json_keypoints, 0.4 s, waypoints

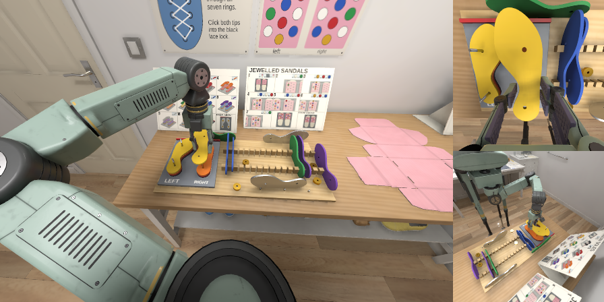R 639 112 118, 0 1 -100, -1 -100 -1, 43. Base. Head 3 45. Camera 238 4 496, 71 4 -71, 5 -100 0
{"arm": {"points": [639.1, 111.4, 237.7, 639.1, 143.5, 117.9, 638.6, 80.8, 117.5]}, "base": [0.0, 0.0, 0.000], "head": [0.051, 0.785]}

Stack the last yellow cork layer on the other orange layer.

{"arm": {"points": [638.4, 105.2, 230.7, 638.4, 132.0, 110.6, 638.0, 78.2, 110.7]}, "base": [-0.2, 0.2, 0.000]}
